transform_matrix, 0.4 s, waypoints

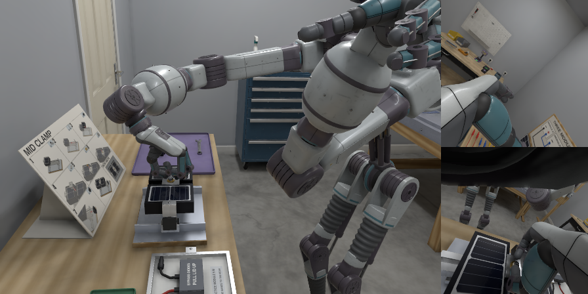R 735 6 135, -1 1 -100, -83 56 1, 5, tips 24 40 133, 27 77 135, 9 54 92. L 636 526 579, 97 7 -24, 7 -100 -1, 119, tips 21 14 152, 30 -130 154, 6 -130 154. Base. Camera 941 859 612, -36 -85 -39, -93 38 3
right matrix: -0.561 -0.828 -0.008 0.735 -0.828 0.561 0.006 0.006 0.000 0.010 -1.000 0.135; gripper: 0.005; thumb: 0.024 0.040 0.133; index: 0.027 0.077 0.135; middle: 0.009 0.054 0.092
left matrix: 0.238 0.070 0.969 0.636 0.003 -0.997 0.071 0.526 0.971 -0.013 -0.237 0.579; gripper: 0.119; thumb: 0.021 0.014 0.152; index: 0.030 -0.130 0.154; middle: 0.006 -0.130 0.154
base: 0.000 0.000 0.000

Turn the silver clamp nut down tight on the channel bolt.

right matrix: -0.655 -0.755 -0.009 0.736 -0.756 0.655 0.004 0.006 0.003 0.009 -1.000 0.136; gripper: 0.000; thumb: 0.024 0.045 0.133; index: 0.027 0.073 0.135
left matrix: 0.238 0.069 0.969 0.637 0.004 -0.998 0.070 0.526 0.971 -0.013 -0.238 0.579; thumb: 0.021 0.013 0.152
